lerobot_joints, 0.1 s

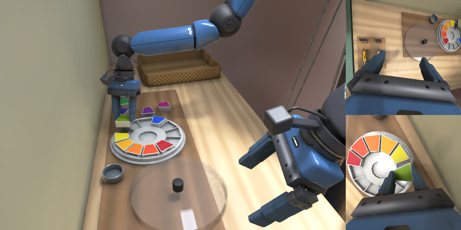R joints 19 22 64 15 -81 109, 577 -322 83, 17 22 -96, 77 -63 0, 45. L joints 11 -2 114 26 -91 148, 494 197 213, 40 -37 -84, -47 -87 16, 94. Torso joints 816. Base. Camera 726 409 528, -35 -78 -52, -91 42 -3
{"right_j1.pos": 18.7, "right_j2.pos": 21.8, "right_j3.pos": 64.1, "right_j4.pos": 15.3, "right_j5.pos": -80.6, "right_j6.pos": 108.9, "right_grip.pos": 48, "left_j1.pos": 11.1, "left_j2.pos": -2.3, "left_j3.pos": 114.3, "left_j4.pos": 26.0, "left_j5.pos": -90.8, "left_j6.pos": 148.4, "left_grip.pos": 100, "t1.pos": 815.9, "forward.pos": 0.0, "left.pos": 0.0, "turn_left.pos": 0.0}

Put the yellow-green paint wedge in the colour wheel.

{"right_j1.pos": 17.6, "right_j2.pos": 21.5, "right_j3.pos": 63.1, "right_j4.pos": 14.7, "right_j5.pos": -77.7, "right_j6.pos": 114.5, "right_grip.pos": 43, "left_j1.pos": 11.1, "left_j2.pos": -2.4, "left_j3.pos": 114.4, "left_j4.pos": 26.0, "left_j5.pos": -90.8, "left_j6.pos": 148.4, "left_grip.pos": 100, "t1.pos": 815.9, "forward.pos": -0.1, "left.pos": 0.0, "turn_left.pos": 0.0}
